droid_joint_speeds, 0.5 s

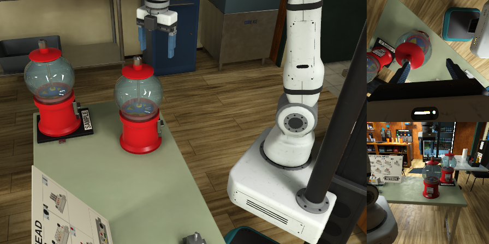R joints -17 5 99 0 76 99, 483 127 1220, 1 1 -100, -99 -13 -1, 87. Torso joints 528. Base. Camera -128 906 1685, 44 -67 -60, -82 -57 4

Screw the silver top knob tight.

[0.00, -0.18, 0.19, 0.00, -0.01, 0.00, 0.19, 0.000, 0.000, 0.000, 0.000]
